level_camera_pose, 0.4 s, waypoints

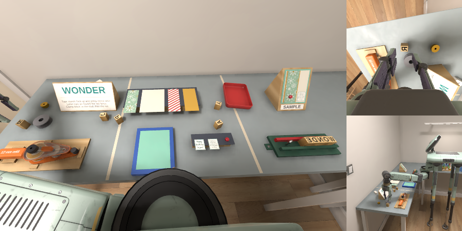R -582 368 302, 1 100 0, 11 0 99, 40. Base. Head -3 52. Camera 460, 0 79 62, 100 0 0
R355592325501600500511500599040 B500500500 E500500

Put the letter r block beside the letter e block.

R353605326500600500515500599040 E499499
